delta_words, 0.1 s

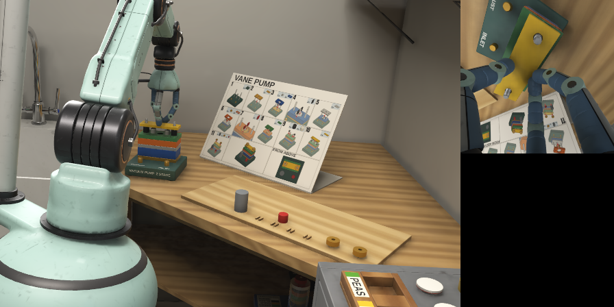R -173 409 1563, 0 100 -2, 17 2 98, 16, tips 0 -39 145, 5 -1 146, -5 -1 146. Base. Camera 558, 2 31 95, 100 -7 0

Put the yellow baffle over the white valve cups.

R down 4 open 20t500522493i469486472m531486472 B500500500
